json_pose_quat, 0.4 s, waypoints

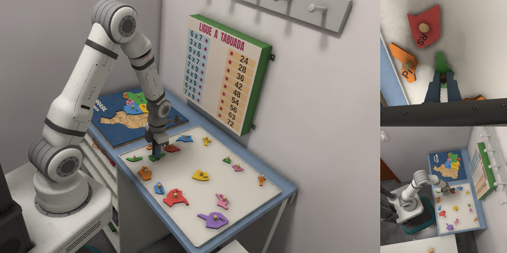R 449 -47 788, 0 0 -100, -40 -92 0, 10. Camera -298 -617 1580, 71 41 -57, 56 -82 10
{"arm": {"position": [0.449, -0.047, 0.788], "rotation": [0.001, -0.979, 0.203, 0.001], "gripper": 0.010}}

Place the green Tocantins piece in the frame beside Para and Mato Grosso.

{"arm": {"position": [0.451, -0.045, 0.817], "rotation": [0.001, -0.979, 0.203, 0.000], "gripper": 0.000}}
